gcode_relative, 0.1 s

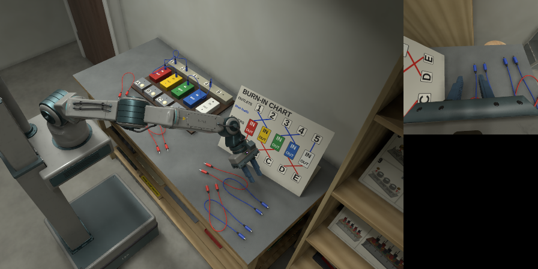R 481 -657 114, 3 -69 -73, -100 -4 0, 34. Base. Camera -138 -1042 1164, 44 49 -75, 74 -67 -1

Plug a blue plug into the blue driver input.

G91 G1 X-3.4 Y-14.1 Z-15.0 A-2.6 B-0.2 C1.6 S33.9
